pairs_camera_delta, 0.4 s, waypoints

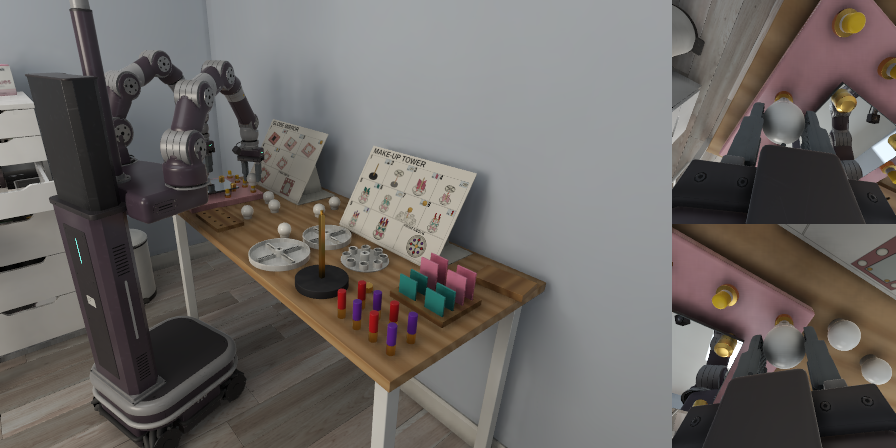R -338 -187 1718, -1 92 40, 97 10 -22, 43. L -566 -239 1835, 0 92 39, 87 19 -45, 43. Base. Camera 600, 1 -92 -40

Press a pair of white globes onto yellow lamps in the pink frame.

R: position x=-46 y=-35 z=-51 rotation rx=-0.1 ry=-5.3 rz=-2.0 grip=-10 | L: position x=-43 y=-36 z=-52 rotation rx=-0.4 ry=+0.3 rz=+0.1 grip=-10 | base forward=+0 left=+0 turn_left=+0.0
